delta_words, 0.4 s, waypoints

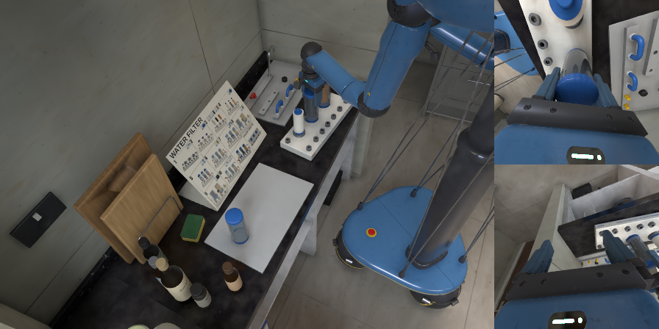R 460 995 1192, -23 95 19, -62 0 -79, 94. L 118 1069 1139, 0 100 0, -59 0 80, 60. Base. Camera 1988, -11 79 61, 99 13 0

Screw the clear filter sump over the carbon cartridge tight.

R right 0 L right 1 away 1 tipaway 0 open 12 B500500500
